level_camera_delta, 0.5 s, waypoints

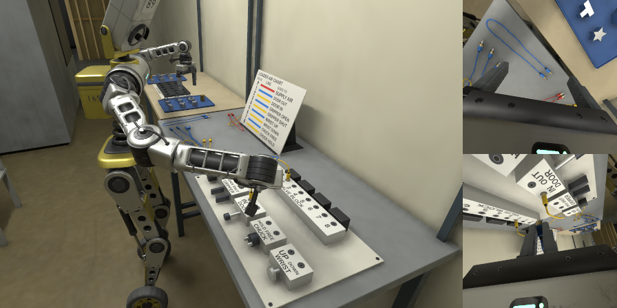R 79 464 658, 6 67 74, -100 0 8, 11. L -244 424 1542, 0 100 0, 52 0 85, 110. Base. Camera 1491, 0 49 87, 100 0 0

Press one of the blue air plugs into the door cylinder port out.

R501548497500501500489 L500500500
